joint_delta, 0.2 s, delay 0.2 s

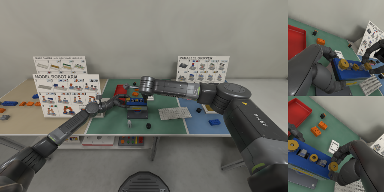R joints 80 17 -90 92 44 -83 84, 527 -9 989, 0 -1 -100, 100 -10 0, 22, tips 14 27 124, 24 63 126, 6 65 125, -10 40 64, -21 39 58. L joints 31 41 -45 87 110 -24 13, 527 105 954, 0 -94 -34, -100 0 0, 53, tips 15 -13 124, 24 -81 126, 6 -81 125, -10 -43 56, -22 -42 51. Torso joints 376. Base. Head 0 45. Camera 75 1 1470, 71 0 -71, 0 -100 0

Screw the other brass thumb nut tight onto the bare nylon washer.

R504551496520536632330494t501502500i500498500m500491501r499500502l500500502 L499499502498502498496485t499485498i499507499m500508498r500500500l501501501 B500500500 E500500
